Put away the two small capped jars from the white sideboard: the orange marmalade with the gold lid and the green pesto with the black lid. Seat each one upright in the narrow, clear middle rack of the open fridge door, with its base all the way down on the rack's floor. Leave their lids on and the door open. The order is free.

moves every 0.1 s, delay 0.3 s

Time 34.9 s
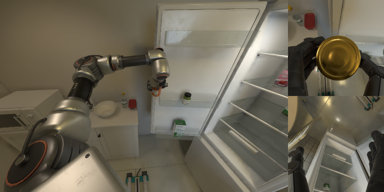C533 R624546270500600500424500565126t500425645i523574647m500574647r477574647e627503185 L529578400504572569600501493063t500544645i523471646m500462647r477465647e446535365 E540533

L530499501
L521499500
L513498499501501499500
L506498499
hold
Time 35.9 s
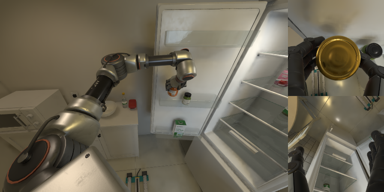C533 R624546270500600500424500565126t500425645i523574647m500574647r477574647e627503185 L553579400505572569600500492063t500544645i523471647m500462647r477465647e467534364 E540533

L499497499
hold
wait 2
L500503505499500500500
L500509511498500500500
L500515513497500500500
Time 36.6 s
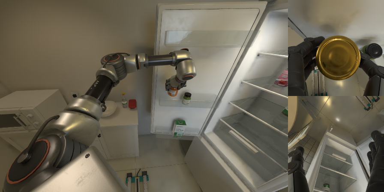C533 R624546270500600500424500565126t500425645i523574647m500574647r477574647e627503185 L553579401505572569600500492063t500544645i523471647m500462647r477465647e467534364 E540533

L501520512495500500500
L500524509493500501500
L500526505493500500500
L500525503493500500500
L500523503493500500500
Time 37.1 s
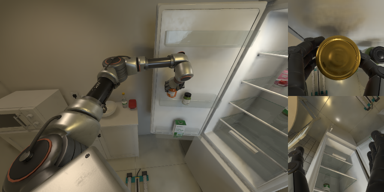C533 R624546270500600500424500565126t500425645i523574647m500574647r477574647e627503185 L554587406505576564600500492063t500544645i523471647m500462647r477465647e468540365 E540533

L500517503495500500500
L500511502496501500500
L500504500
hold
hold
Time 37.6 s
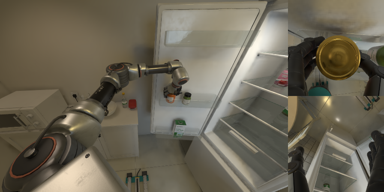C533 R624546270500600500424500565126t500425645i523574647m500574647r477574647e627503185 L554600409504584555600500492063t500544645i523471647m500462647r477465647e469546366 E540533

hold
hold
L500500499
L500501499
L499502499
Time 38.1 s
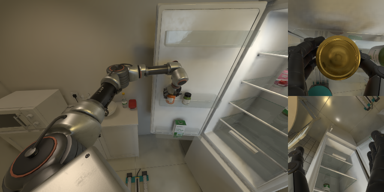C533 R624546270500600500424500565126t500425645i523574647m500574647r477574647e627503185 L554601409505584554600500492063t500544645i523471647m500462647r477465647e469547367 E540533

L499502499
L500501499
L500501499
L500503499
L500498499
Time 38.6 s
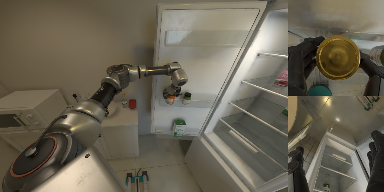C533 R624546270500600500424500565126t500425645i523574647m500574647r477574647e627503185 L554603409505584554600500492063t500544645i523471647m500462647r477465647e469547367 E540533

hold
hold
hold
hold
hold
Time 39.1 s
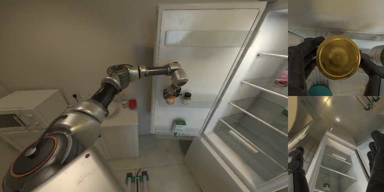C533 R624546270500600500424500565126t500425645i523574647m500574647r477574647e627503185 L554603409504584554600500492063t500544645i523471647m500462647r477465647e469547367 E540533

L500500500t500474495i500513497m500514498r500516496
Lt500491499i500505499m500505499r500506499
Lt500501500i500499500m500499500r500499500
Lt500501500i500499500m500499500r500499500
Lt500501500i500498500m500498500r500498500
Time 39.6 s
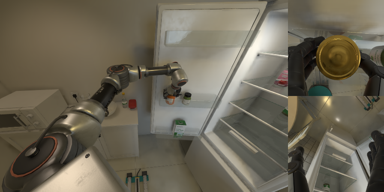C533 R624546270500600500424500565126t500425645i523574647m500574647r477574647e627503185 L554603409505584554600500492064t500544645i523471647m500462647r477465646e469547367 E540533

Lt500501500i500498500m500498500r500498500
Lt500505500i500493500m500494500r500493500
Lt500509500i500483499m500492500r500489500
Lt500507500i500483499r500491500
Lt500502500i500490499
L500499500i500496500m500498500r500497500
L500494497502499500500t500502500i500495500m500495500r500495500
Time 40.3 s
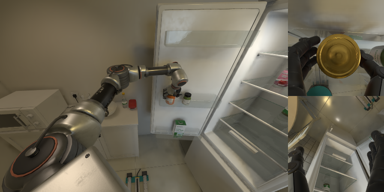C533 R624546270500600500424500565126t500425645i523574647m500574647r477574647e627503185 L554603409505584554600500492081t500553645i523455647m500453647r477454647e469547367 E540533

L499487494504499500500t500501500
L499477490506500500500
L499469485508500500500
L499468475510500500500
L498470466509500499500
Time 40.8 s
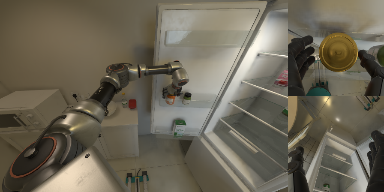C533 R624546270500600500424500565126t500425645i523574647m500574647r477574647e627503185 L554597407505581558600500492087t500554645i523448646m500448647r477448647e468544366 E540533

L498477460507500500500
L497484457504499500500
L498490459
L498493463
L498496469
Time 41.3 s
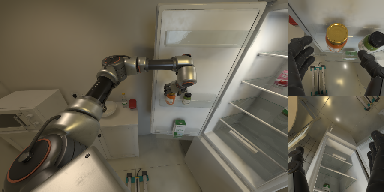C533 R624546270500600500424500565126t500425645i523574647m500574647r477574647e627503186 L552582388506572570600500492088t500554645i523448646m500448647r477448647e468535365 E540533

L499497475
L499497482
L499498488
hold
hold
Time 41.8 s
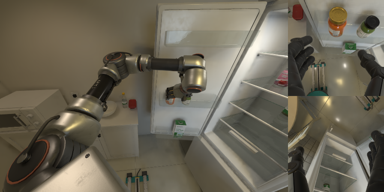C533 R624546270500600500424500565126t500425645i523574647m500574647r477574647e627503186 L551580373505572570600500493088t500554645i523448646m500448647r477448647e471532363 E540533

hold
hold
hold
L501501500
hold
hold
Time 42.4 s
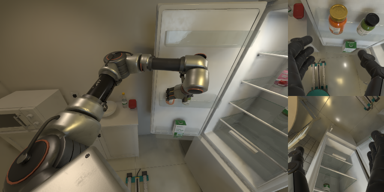C533 R624546270500600500424500565126t500425645i523574647m500574647r477574647e627503185 L551580371505572569600500493088t500554645i523448646m500448647r477448647e471532363 E540533

hold
hold
hold
hold
hold
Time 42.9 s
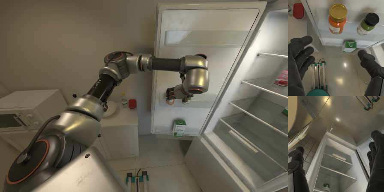C533 R624546270500600500424500565126t500425645i523574647m500574647r477574647e627503185 L551580371505572569600500493088t500554645i523448646m500448647r477448647e472532363 E540533

hold
hold
hold
hold
hold
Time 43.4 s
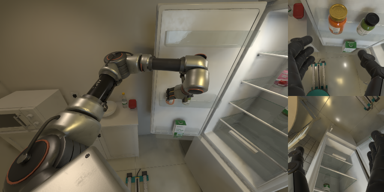C533 R624546270500600500424500565126t500425645i523574647m500574647r477574647e627503185 L551580371505572569600500493088t500554645i523448646m500448647r477448647e472532363 E540533

done
